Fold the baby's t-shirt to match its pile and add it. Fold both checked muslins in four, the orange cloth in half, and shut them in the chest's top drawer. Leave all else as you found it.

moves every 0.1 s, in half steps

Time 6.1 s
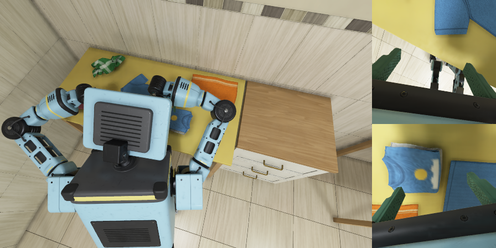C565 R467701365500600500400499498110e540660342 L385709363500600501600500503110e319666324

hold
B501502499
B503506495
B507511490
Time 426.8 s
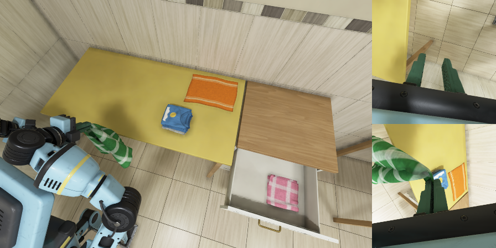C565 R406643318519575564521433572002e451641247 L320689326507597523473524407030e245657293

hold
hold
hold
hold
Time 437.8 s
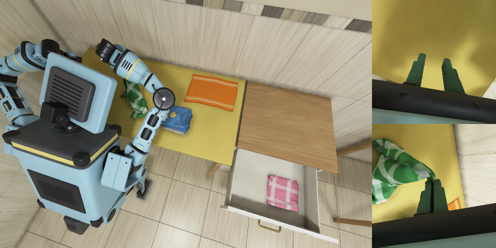C565 R420670423505585553527448581002e475654354 L345689424507597523473524407030e270657390

R536532504494498501500
R537532502494500501500
R537532502494500501500
R537530505494500501500
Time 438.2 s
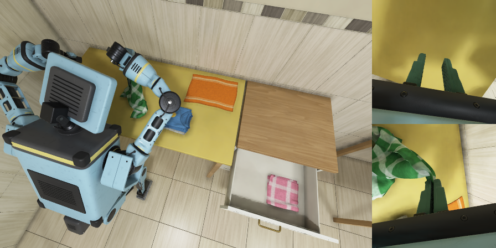C565 R428677423504587549527452583002e481659353 L345689424507597523473524407030e270657390

R537530505494500501500
R537530502494500501500
R537532502493500503500
R537532502493500503500
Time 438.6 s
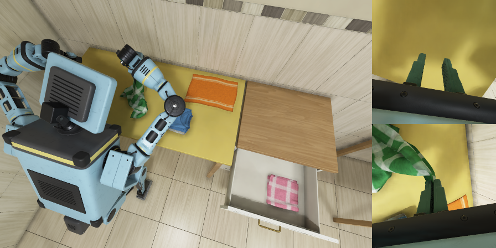C565 R436684424502589545528456585002e486664351 L345689424507597523473524407030e270657390

R535532501494500501500
R534534503493498500500
R534534503493500500500
R534534503493500503500
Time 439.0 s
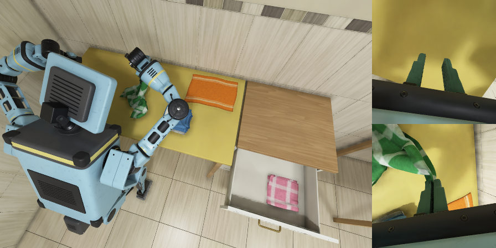C565 R444691425502591541528461588002e490668349 L345689424507597523473524407030e270657390

R535534501493500503500
R533534500494500501500
R532534502494500501500
R529532502494500501500
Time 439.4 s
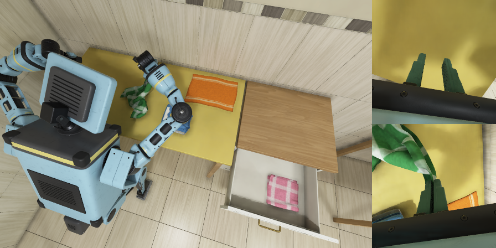C565 R451699425500593536528465589002e493673346 L345689424507597523473524407030e270657390

R519520500e507502493
R507506500
hold
hold
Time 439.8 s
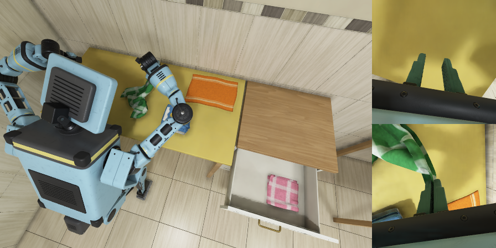C565 R453700425500593536528466590002e494673345 L345689424507597523473524407030e270658390

hold
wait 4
L534510498497496501500
L567520496494492501500
L577526495493490500500
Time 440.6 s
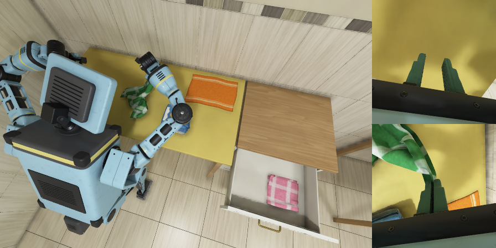C565 R453700425500593536528466590002e494673345 L352691423506598521475522406030e276657394

L573530495493490500500e562494526
L568534494493492500500e561496523
L564536494493492500500e561498520
L562540493493492500500
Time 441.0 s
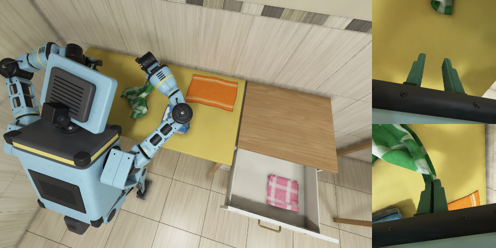C565 R453700425500593536528466590002e494673345 L367698422504599516482516403030e290656399

L559544493493492500500
L554544494493490500500
L549546494493490500500
L548550493490490501500
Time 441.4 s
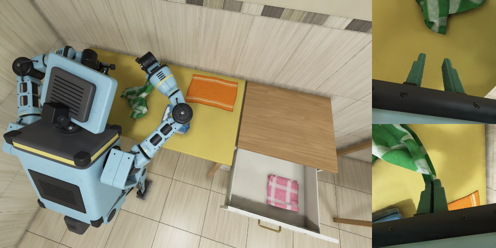C565 R453700425500593536528466590002e494673345 L379708421502599510489511401030e302659403

L545556493489490502500
L539562492488490504500e546524511
L534560491487490501500
L520538494493492500500
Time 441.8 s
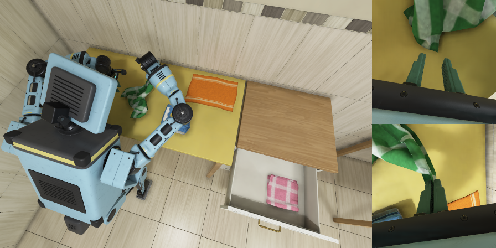C565 R453700425500593536528466590002e494673345 L389721419500600501497501400030e312665406

hold
L500500500500500500500
hold
L500502500
L497518505500494500500
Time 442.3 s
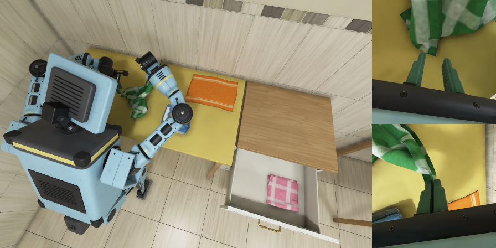C565 R453700425500593536528466590002e494673345 L389723419500600500498500400030e313666406

L492534509500488500500
L492540509500486500500
L495540508500486500500
L497540505500488500500
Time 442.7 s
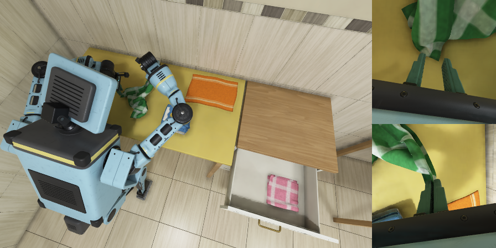C565 R453700425500593536528466590002e494673345 L388731421500600500508500400030e312671407

L497540505500492500500e496514502
L498542503500496500500e501514503
L499538502
L500522500
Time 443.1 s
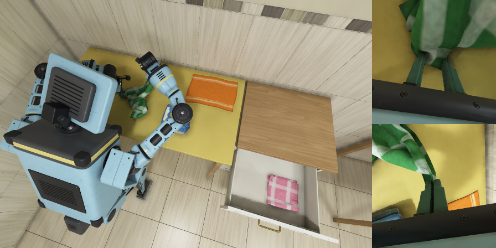C565 R453700425500593536528465590002e494673345 L387740422500600500512500401030e313674408

L500508500500500500497
hold
hold
L499506497
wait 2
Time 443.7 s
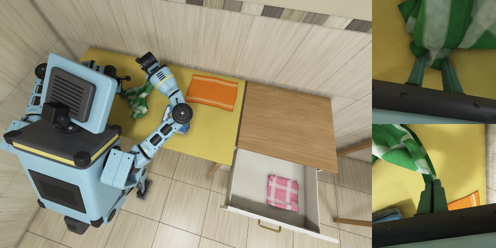C565 R453700425500593536528466590002e494673345 L387740422500600501512501401027e312675408

L499506497498500499494
hold
hold
hold
L498506499499500502495
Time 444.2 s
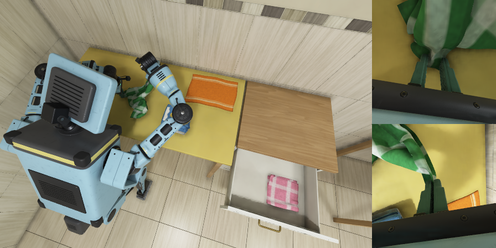C565 R453700425500593536528466590002e494673345 L387740422501600501512501401022e312675408

hold
hold
hold
L500506500499502502496
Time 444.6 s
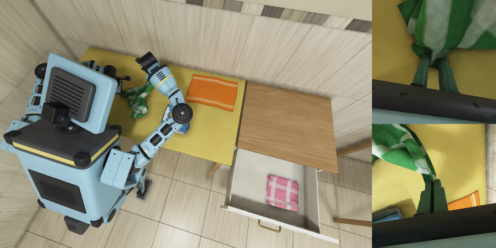C565 R453700425500593536528466590002e494673345 L387740422500600501512501401014e312675408

hold
L498506499499500502497
hold
L498506499498500499494
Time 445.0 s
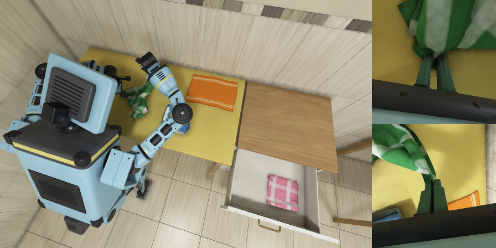C565 R453700425500593536528466590002e494673345 L387740422500600501512501401004e313675408

L498506499498500499494
hold
hold
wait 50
R497490491 L494480501503506499500
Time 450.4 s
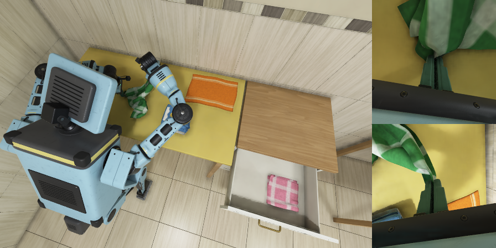C565 R453700425500593536528466590002e494673345 L387740422500600500512500401003e312675408

R495480482498500499500 L491452503507510500500
R493474478 L488436507508510498500
R493472478499500497500 L487436506508510498500e482462491
R494474480 L486438507508512498500e479460489
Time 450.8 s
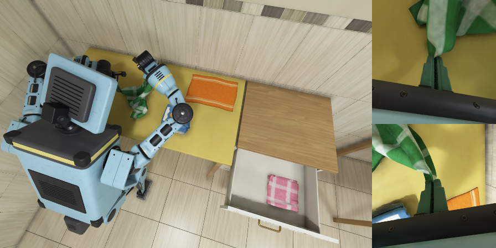C565 R451695420502594535527466590002e495671344 L385727423502600507504507400003e308669406

R493474481 L484440506510512499500
R495474482499502497500 L481442507510510499500
R495474482 L478440507510510499500
R493474481 L476440508510512499500
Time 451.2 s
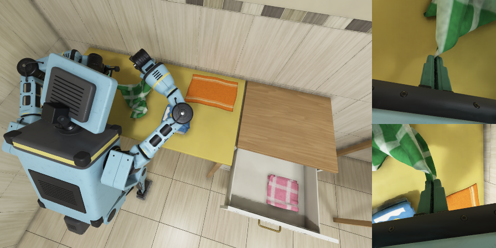C565 R450689416503594535527465590002e495667343 L380713425504599514495514401003e303662404

R495472482501500498500 L477442506507512500500
R495472482 L477440506507510500500e478472486
R493474481499500497500 L477442506510510499500e473470483
R493474481 L475442505510510499500
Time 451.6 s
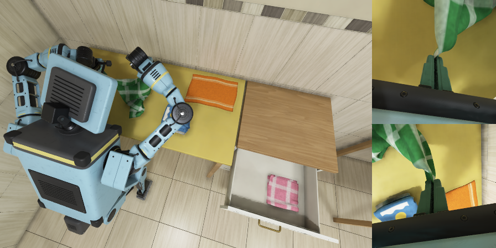C565 R449683412505593536527464589002e494664342 L375701426506598520487521403003e297656401

R493474481499500497500 L476442504509510501500
R495472482499500497500 L478440505509510501500
R495472482499500497500 L478440505509508501500
R495472482499502497500 L481440504511506502500e485474483
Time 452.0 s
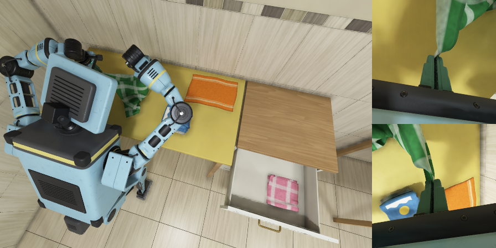C565 R448677408507593536526464589002e494661341 L370687427507596527481527406003e293652398

R493472481500502496500 L479440503511506502500e486472481
R493474481 L479440503511506502500e486476481
R495474482499500497500 L479440503511506502500
R495474482499500497500 L480438501511506502500e491492492
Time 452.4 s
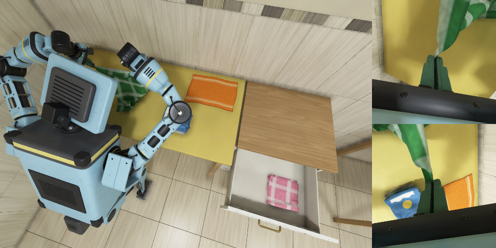C565 R446671404509593536526463589002e492657340 L365674427507594534476535409003e290646394

R494474484499500497500 L481444500509506501500e494500498
R497484491 L488468500e497498498
hold
L502500501502500501500
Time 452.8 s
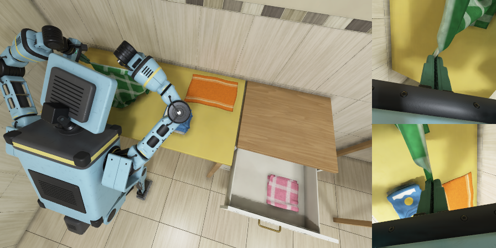C565 R446668402510593535526463589002e491655340 L363668427507593537474537411003e289646393

L502500501
hold
hold
hold
hold
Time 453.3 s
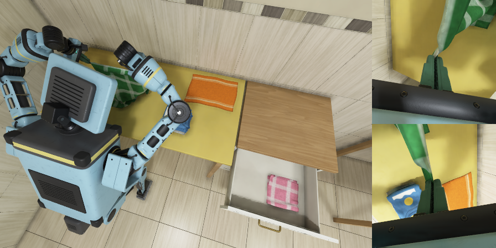C565 R446668402510593535526463589002e491655340 L363668427507593537474538411003e289646393

hold
hold
B497500500
B490500500
B480501500
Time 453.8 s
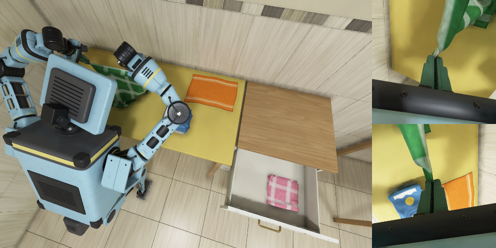C565 R445669400510593535526463589002e491655338 L363668425507593537474537411003e289646391

B469501500
R497496493503500499500 B460501500
B452501500
B446502499
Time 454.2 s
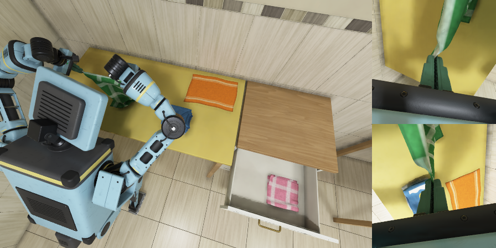C565 R439668382510593536526462589002e486655322 L357668407507593537474537411003e284646376

B440502499
B436502500
B434502500
B433502499
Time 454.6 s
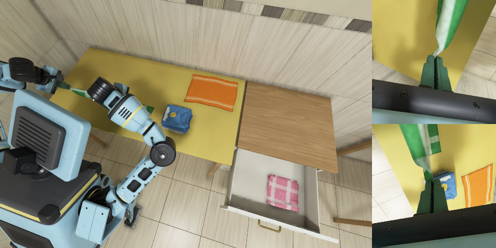C565 R431668355510593536526462589002e477655296 L348668379507593537473538411003e275646349

B434502499
B436502500
B439502500
B443502500
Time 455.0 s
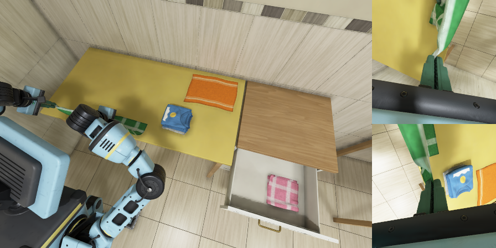C565 R422668328510593536526462589002e469655269 L339668353507593537473538411003e266646323

B450501500
B458501500
B466501499
B475501499
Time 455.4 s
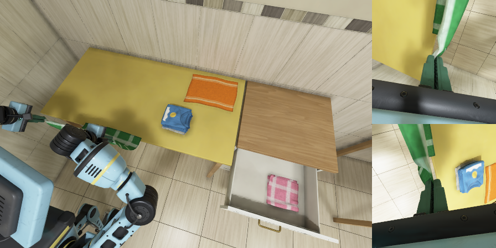C565 R417668311511593536526462589002e463655250 L334667336507592537473538411003e260646304

B485501500
hold
hold
hold
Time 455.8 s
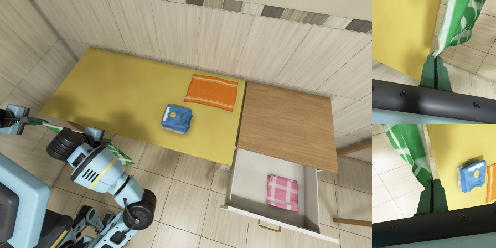C565 R416668309510593536526462589002e461655246 L333668334507593537473538411003e259646300

hold
hold
hold
hold
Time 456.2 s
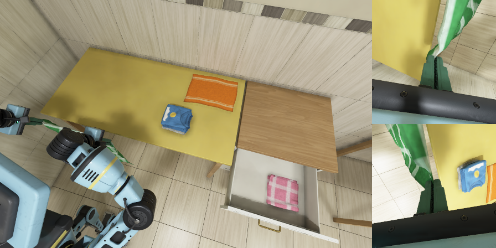C565 R416668309510593536526462589002e461655246 L333668334507593537473538411003e259646301

hold
hold
hold
hold
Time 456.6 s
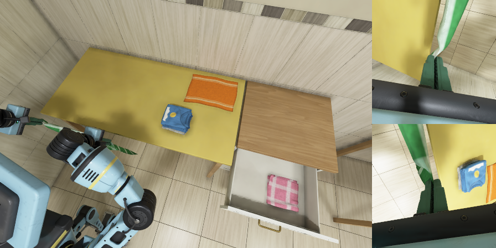C565 R416668309511593536526462589002e461655246 L333668334507593537473538411003e259646300

hold
hold
hold
hold
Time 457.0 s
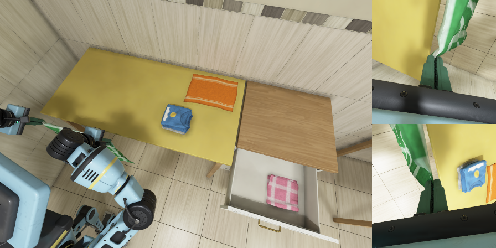C565 R416668309511593536526462589002e461655246 L333668334507593537473538411003e259646300

hold
hold
hold
hold
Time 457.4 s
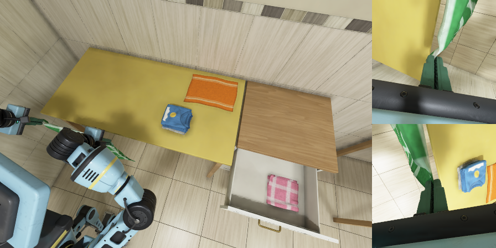C565 R416668309511593536526462589002e461655246 L333668334507593537473538411003e259646300

hold
hold
hold
hold
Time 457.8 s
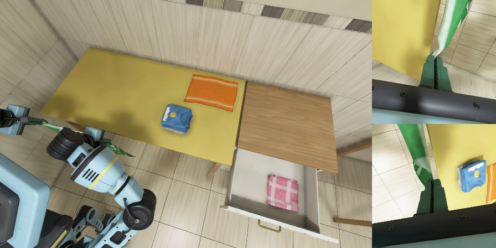C565 R416668309510593536526462589002e461655246 L333668334507593537473538411003e259646300

hold
hold
hold
hold
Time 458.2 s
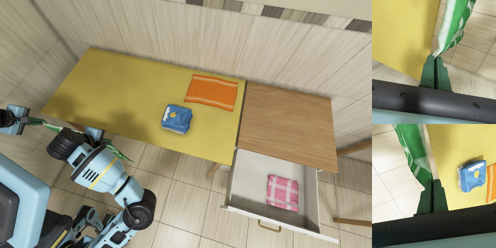C565 R416668309510593536526462589002e461655246 L333668334507593537473538411003e259646300

hold
hold
hold
hold
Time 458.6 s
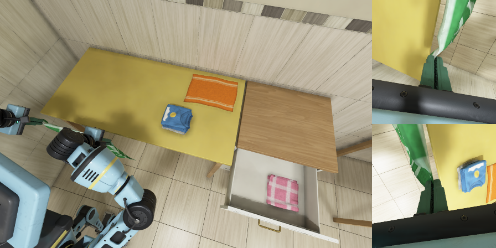C565 R416668309510593536526462589002e461655246 L333668334507593537473538411003e259646300

hold
hold
hold
hold
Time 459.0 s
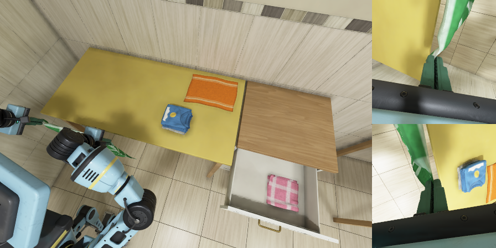C565 R416668309510593536526462589002e461655246 L333668334507593537473538411003e259646300

hold
hold
hold
hold
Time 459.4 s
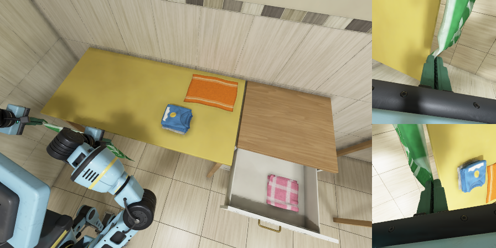C565 R416668309510593536526462589002e461655246 L333668334507593537473538411003e259646300

hold
hold
hold
hold
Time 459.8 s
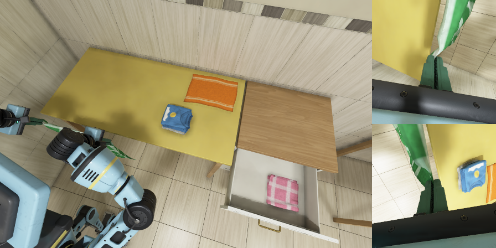C565 R416668309510593536526462589002e461655246 L333668334507593537473538411003e259646300

hold
hold
hold
hold
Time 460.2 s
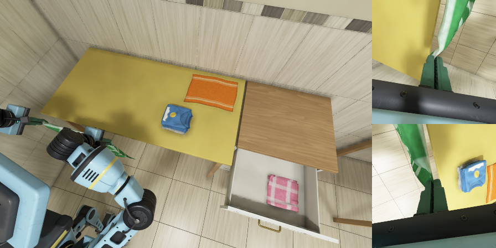C565 R416668309510593536526462589002e461655246 L333668334507593537473538411003e259646300

hold
hold
hold
hold
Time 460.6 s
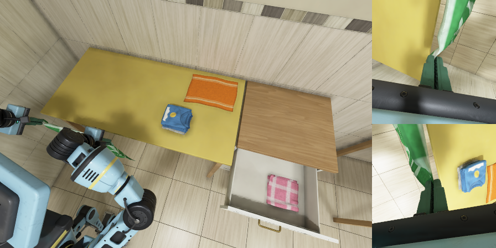C565 R416668309510593536526462589002e461655246 L333668334507593537473538411003e259646300

hold
hold
hold
B501500500
